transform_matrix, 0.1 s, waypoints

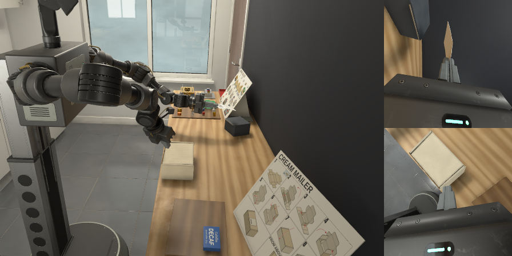R 512 -143 197, 29 47 -83, 85 -52 0, 0. L 756 377 185, 99 -16 -6, 6 2 100, 0. Base. Camera 581 -1183 746, 3 91 -41, 100 -1 4
right matrix: 0.432 0.855 0.288 0.512 0.711 -0.519 0.474 -0.143 0.555 0.000 -0.832 0.197; gripper: 0.000
left matrix: 0.161 0.063 0.985 0.756 0.987 0.021 -0.162 0.377 -0.031 0.998 -0.059 0.185; gripper: 0.000
base: 0.000 0.000 0.000

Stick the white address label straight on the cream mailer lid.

right matrix: 0.365 0.901 0.236 0.552 0.759 -0.435 0.484 -0.110 0.539 0.002 -0.843 0.186
left matrix: 0.141 0.063 0.988 0.725 0.990 0.023 -0.143 0.331 -0.032 0.998 -0.059 0.180
base: 0.000 0.000 0.001
